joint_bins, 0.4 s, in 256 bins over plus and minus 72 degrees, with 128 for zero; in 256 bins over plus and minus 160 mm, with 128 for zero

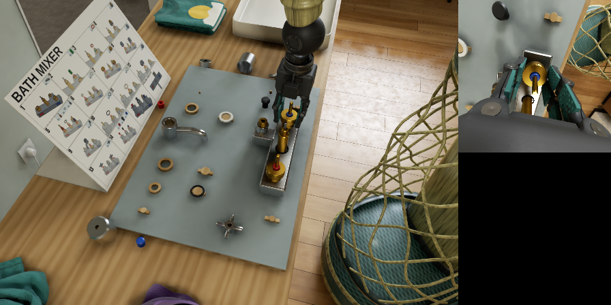R joints 125 2 9 132 -125 -10 -104, 498 -166 87, 0 0 -100, -80 60 0, 40. Torso joints 816. Camera 845 462 797, -18 -60 -78, -96 29 0

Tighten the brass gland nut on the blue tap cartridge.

124 146 139 128 153 110 177 68 128
